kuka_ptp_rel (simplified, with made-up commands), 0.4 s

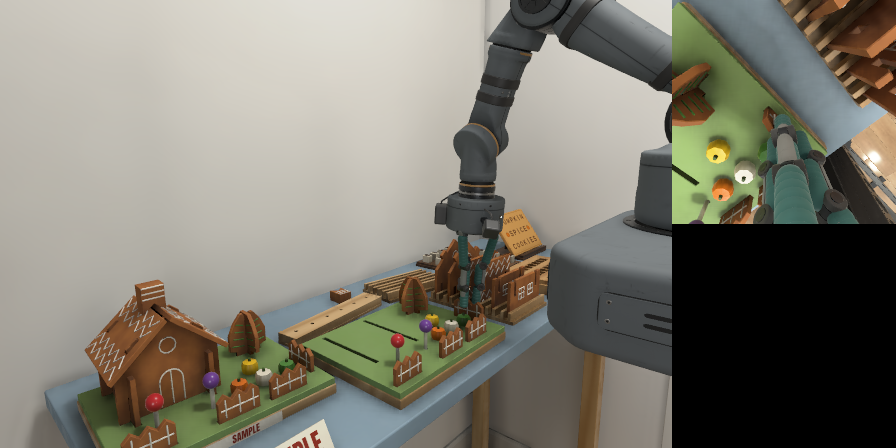R joints 83 -81 43 117 -3 19 -9, 427 -165 65, 6 1 -100, 1 -100 -1, 13. Torso joints 855. Base. Camera -9 572 381, 72 -66 -19, -68 -73 -4

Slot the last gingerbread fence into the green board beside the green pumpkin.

PTP_REL {A1 1.98, A2 -2.17, A3 0.82, A4 1.92, A5 1.37, A6 -5.40, A7 1.44}
GRIP(8.2)
